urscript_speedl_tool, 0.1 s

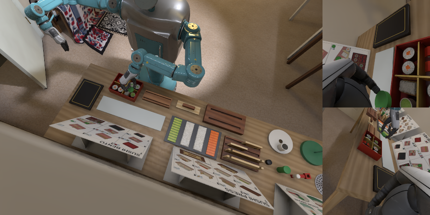R -527 831 717, 0 100 0, 72 0 -70, 0, tips 15 39 124, 17 51 125, 7 43 71. L -125 859 471, 19 97 -18, 88 -8 46, 19, tips 15 -23 124, 15 -71 125, 6 -43 72. Base. Camera 969, 6 92 38, 100 -7 0

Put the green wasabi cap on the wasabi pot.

speedl(in_tool([0.000, 0.000, 0.000, 0.00, 0.00, 0.00]), a=5) # right
rq_move(255) # right
set_thumb([0.000, 0.000, 0.000]) # right
set_index([0.000, 0.000, 0.000]) # right
set_middle([0.000, 0.000, 0.000]) # right
speedl(in_tool([0.025, 0.002, 0.107, 0.00, 0.00, 0.00]), a=5) # left
rq_move(212) # left
set_thumb([0.000, 0.000, 0.000]) # left
set_index([0.000, 0.000, 0.000]) # left
set_middle([0.000, 0.000, 0.000]) # left
set_base([0.000, 0.000, 0.00])
